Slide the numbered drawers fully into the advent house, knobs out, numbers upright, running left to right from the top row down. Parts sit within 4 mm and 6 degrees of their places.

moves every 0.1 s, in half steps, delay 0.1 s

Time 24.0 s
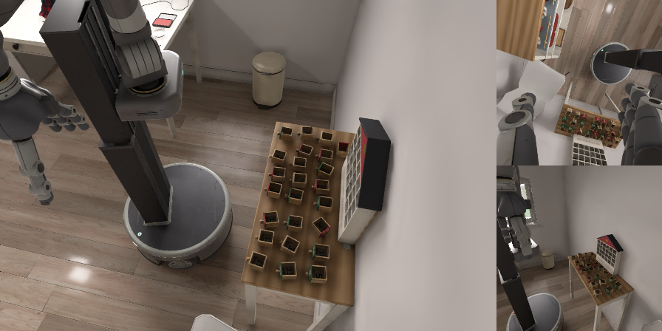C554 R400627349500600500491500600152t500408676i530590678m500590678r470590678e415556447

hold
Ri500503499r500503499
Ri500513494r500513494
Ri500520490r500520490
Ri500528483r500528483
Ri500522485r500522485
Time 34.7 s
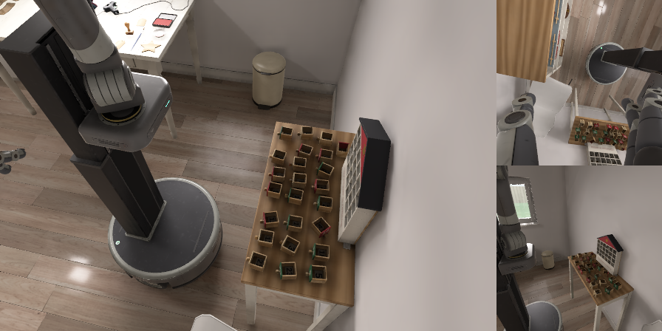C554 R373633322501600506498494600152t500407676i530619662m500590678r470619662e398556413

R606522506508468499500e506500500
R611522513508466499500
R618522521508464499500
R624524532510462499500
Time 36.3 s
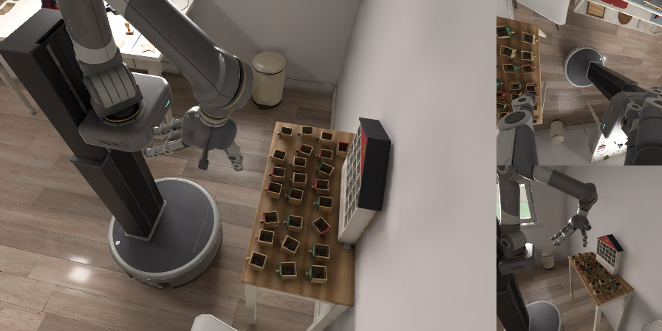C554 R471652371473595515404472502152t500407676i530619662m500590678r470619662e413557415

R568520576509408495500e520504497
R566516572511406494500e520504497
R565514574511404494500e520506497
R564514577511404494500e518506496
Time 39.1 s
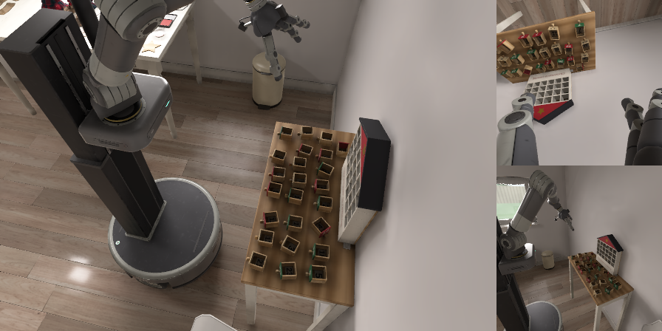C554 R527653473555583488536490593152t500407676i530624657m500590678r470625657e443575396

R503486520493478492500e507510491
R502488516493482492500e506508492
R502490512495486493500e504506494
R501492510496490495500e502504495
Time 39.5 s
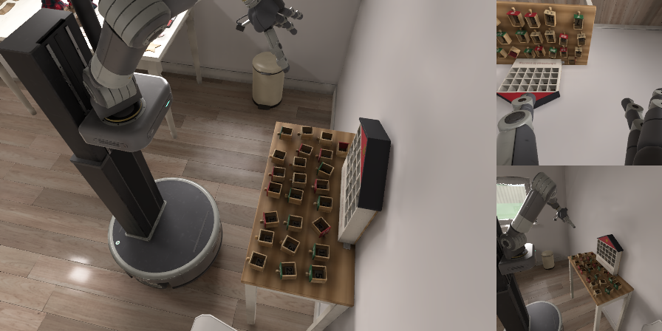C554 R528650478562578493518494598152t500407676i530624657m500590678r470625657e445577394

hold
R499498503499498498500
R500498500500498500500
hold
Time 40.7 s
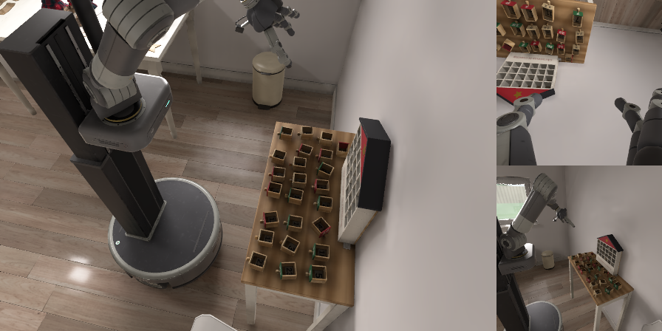C554 R528651480564577495513496599132t500421676i530624657m500576678r470625657e446578395

Rt500507500m500488500
Rt500507500m500488500
Rt500507500m500488500
Rt500508499m500488500
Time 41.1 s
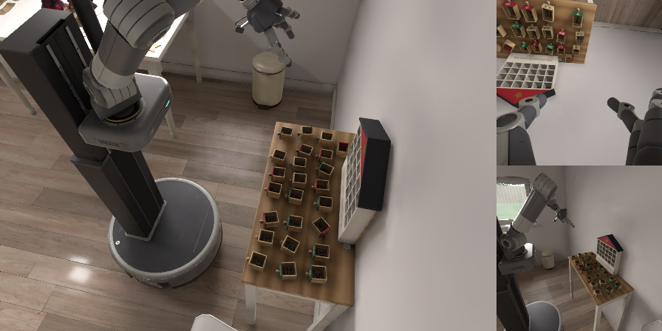C554 R528651480564577495513496599109t500429676i530624657m500561678r470625657e446578395

Rt500509499m500488500
Rt500509500m500488500
R500504500t500509500m500488500
R500510500t500510500m500489500e501512497
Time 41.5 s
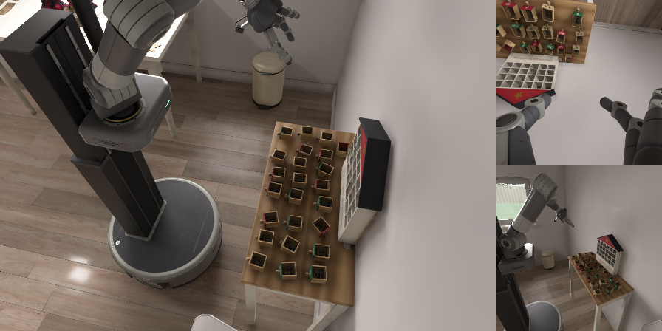C554 R528651480564577495513496599086t500437676i530624657m500547678r470625657e446578395

R500518500t500510500m500495500e501522497
R500524500t500510500m500496500e499526498
R500528500t500512500e497530499
R500536500t500512500e497536499
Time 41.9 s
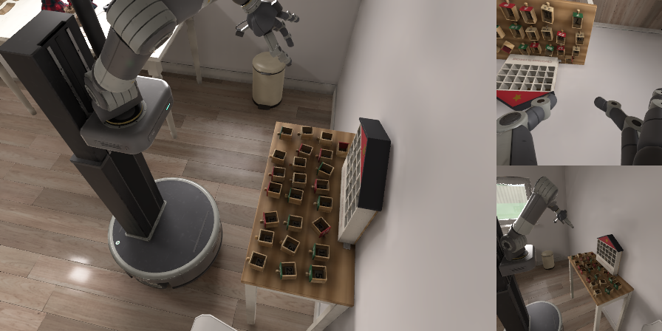C554 R528655480564577495513496599067t500448676i530624657m500538678r470625657e447582395

R500542500t500502500e500540500
R500548500t500506499i500498501m500488497r500498501e502542499
R500550500t500504500i500500499m500499500r500500499e502544499
R500548500t500505500i500501499r500501499e502544499
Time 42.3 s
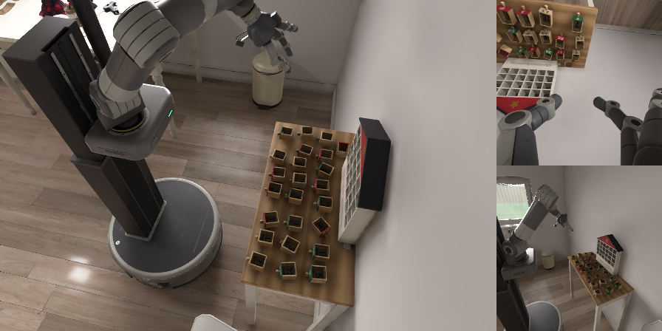C554 R528664480564577495513496599055t500456676i530624658m500534678r470624658e447590395

R500542500t500504500i500501499m500499500r500501499e499542498
R500542500t500502500i500501499m500503500r500501500e499542498
R499542498e499542498
R500540500m500504501e499540498
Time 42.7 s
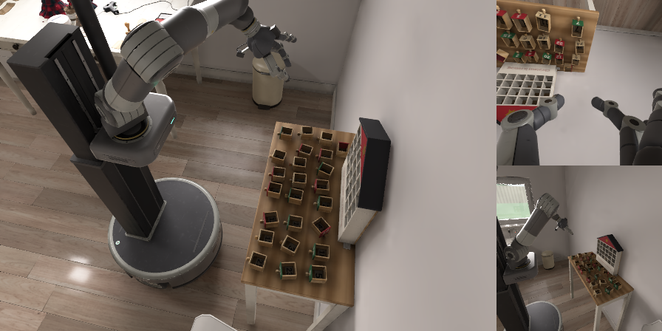C554 R528675480564577495513496599048t500461676i530624657m500532677r470624657e447600395

R498538501e500540500
R498540501e500540500
R500542500e500542500
R500540500e499542498
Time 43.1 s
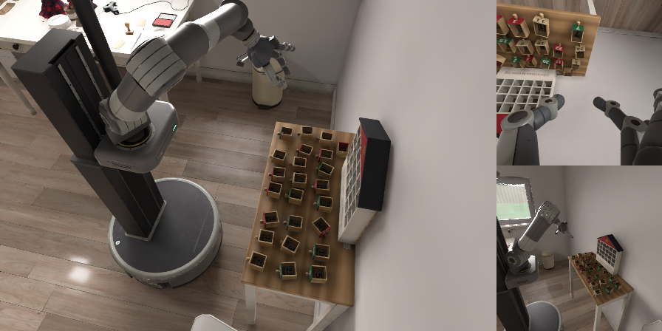C554 R528684480564577495513496599052t500461676i530625656m500536678r470625657e447609395

R500540500e499540498
R500540500e500540500
R500538500e499540498
R500540500e499540498
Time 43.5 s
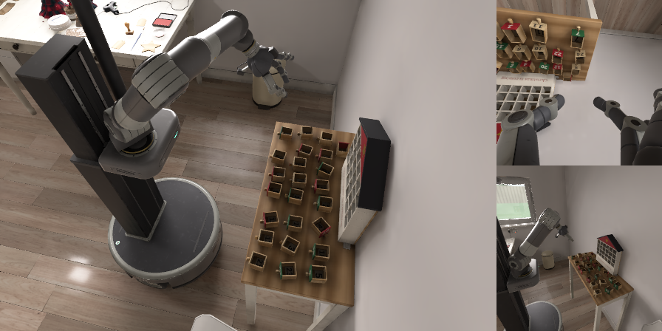C554 R528693480564577495513496599052t500461676i530625656m500536678r470625657e447619395

R500542500e500540500
R500540500e499540498
R500536500e499540498
R499540498e499540498
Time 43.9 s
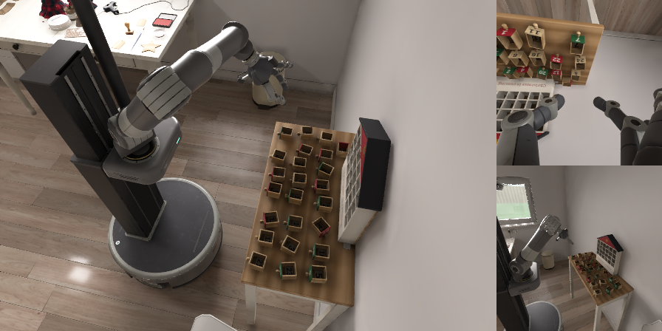C554 R528702481564577495513496599052t500461676i530625656m500536678r470625657e447628395

R500540500e499540498
R500542500e500540500
R500538500e500540500
R500538500e500540500
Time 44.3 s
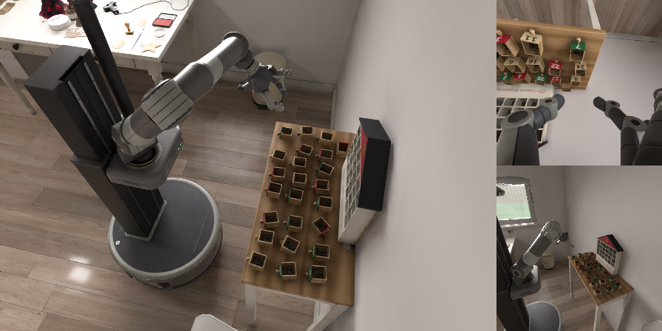C554 R528711480564577495513496599052t500461676i530625656m500536678r470625657e447637395

R500540500e500540500
R500542500e500540500
R500540500e499540498
R500538500e499540498
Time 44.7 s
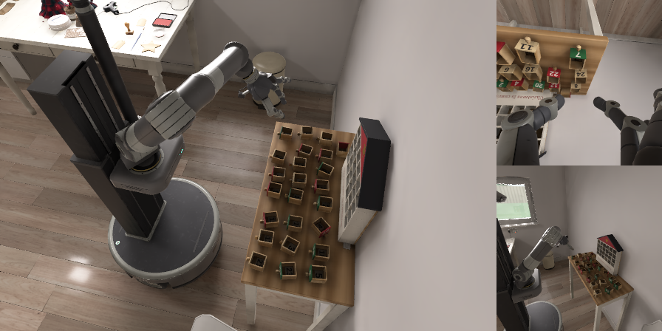C554 R528720480564577495513496599052t500461676i530625656m500536678r470625657e447646395

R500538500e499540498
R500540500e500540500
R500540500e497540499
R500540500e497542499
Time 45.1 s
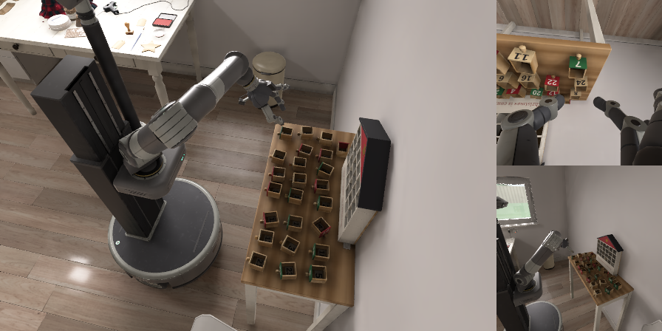C554 R528729480564577495513496599052t500461676i530625656m500536678r470625657e447655395

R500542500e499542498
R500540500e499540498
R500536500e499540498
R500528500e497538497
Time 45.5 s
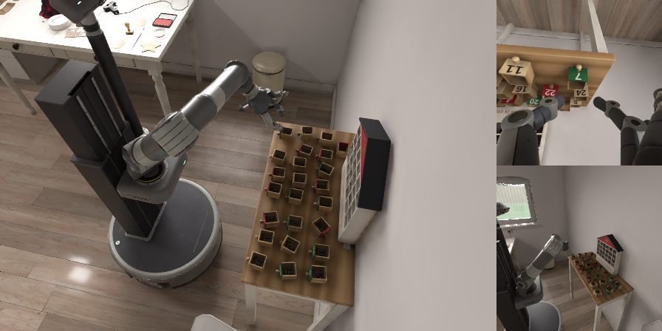C554 R528738480564577495513496599052t500461676i530625656m500536678r470625657e447664395

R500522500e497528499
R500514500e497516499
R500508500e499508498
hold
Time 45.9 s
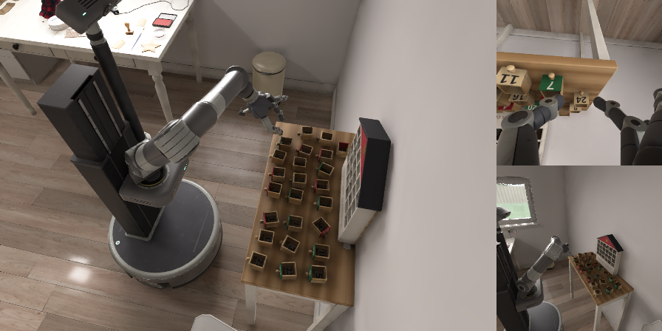C554 R528743481564577495513496599052t500461676i530625656m500536678r470625657e447670395

hold
R504502492
R509502484498498501500
R516500473496498499500
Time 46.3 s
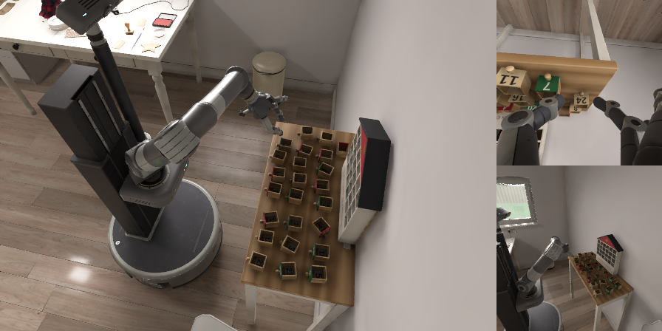C554 R528744480564577495513496599052t500461676i530625656m500536678r470625657e446671394

R521498465494498500500
R517498471
R512500481498500501500
R506500492
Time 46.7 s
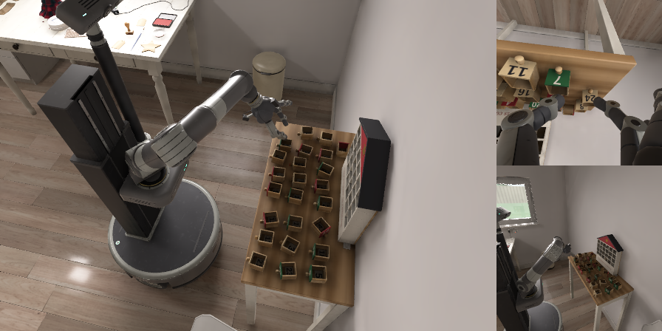C554 R532744473564577493512499599052t500461676i530625656m500536678r470625657e445671391

hold
hold
hold
R501514502
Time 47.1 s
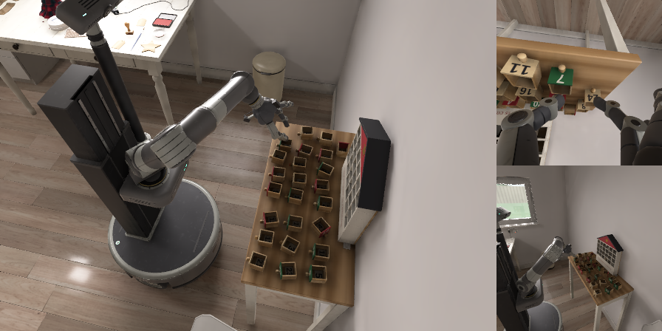C554 R533743472564577493512500599052t500461676i530625656m500536678r470625657e444671391

R503528501500498500500
R505530507
R505524515500498500500e522510509
R506514523e522506515
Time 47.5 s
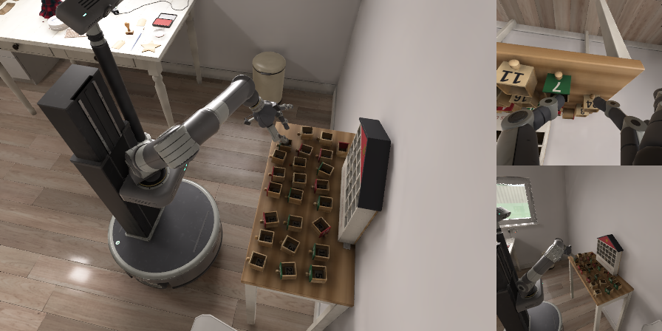C554 R534749474564577493511500599052t500461676i530625656m500536678r470625657e446672392

R506500523e516500520
R500480511e498496507
R493468492e481494488
R480474469504498499500e467498461
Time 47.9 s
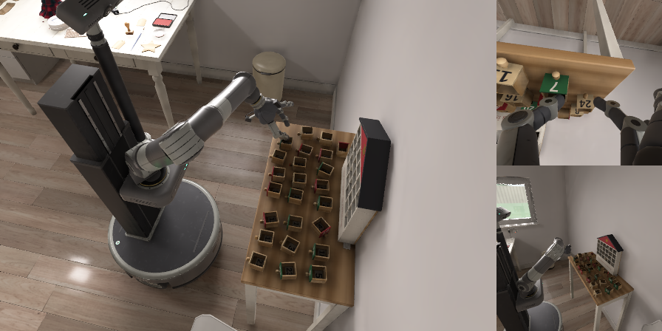C554 R534747477564577494510500599052t500461676i530625656m500536678r470625657e449673395

R472486457506494498500e459508440
R472494459
R479500471504498501500
R489500487
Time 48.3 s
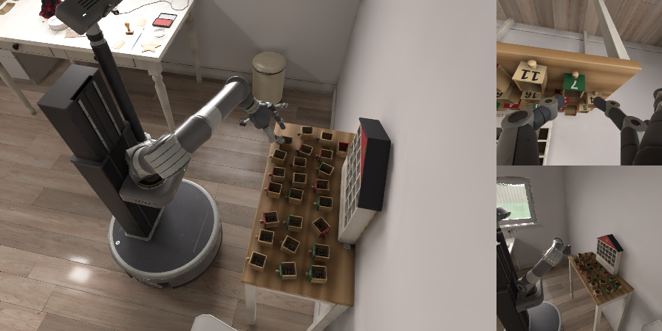C554 R529744469565576498507497600052t500461676i530625656m500536678r470625657e441673384

hold
R500502500
hold
hold
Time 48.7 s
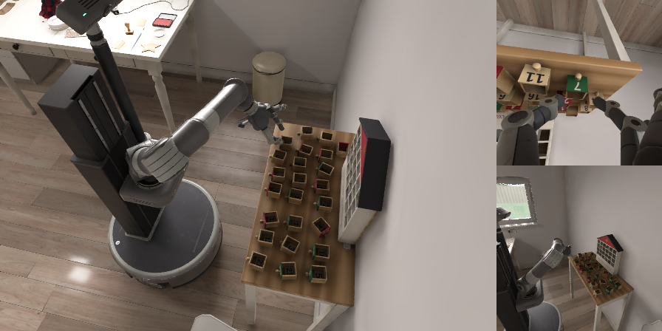C554 R528744468565576499507496600052t500461676i530625656m500536678r470625657e439674381

hold
R502512499500502500500
R504524499500506500500
R504530501
R502528499t500504500m500495500
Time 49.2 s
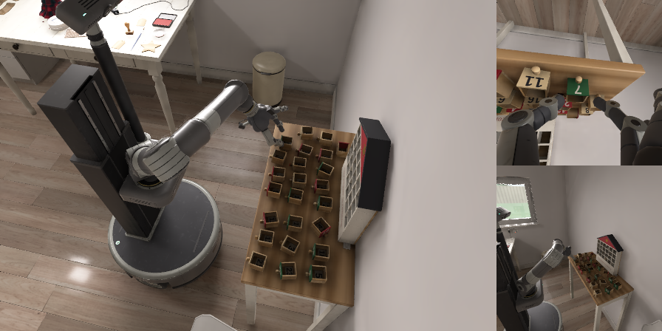C554 R528747467564576497509496599052t500461676i530625656m500536678r470625657e441674383

R499518498t500505500
Rm500495500
R498502501t500505500m500495500
Rt500505500m500495500
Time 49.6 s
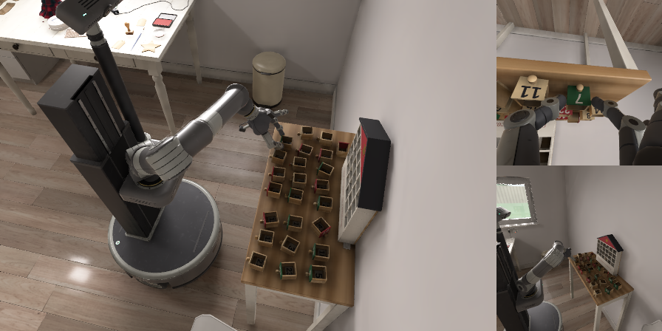C554 R528751467564576497510496599044t500465676i530625656m500532678r470625657e442675383

Rt500501500i500500501m500498499
Rt500503499i500497503m500495498r500497503
Ri500494505r500494505
Rt500504499i500493506m500493499r500493506
R500498500i500492506m500494499r500494505
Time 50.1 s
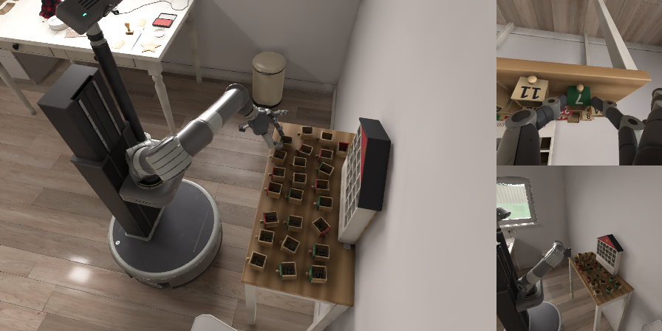C554 R528751467564576497510496599041t500466676i530622659m500530678r470622659e442675383

R500484500i500492506r500494505
R502468499i500492506e493498498
R503452497i500493505r500498501e489494498
R508440493e482492498
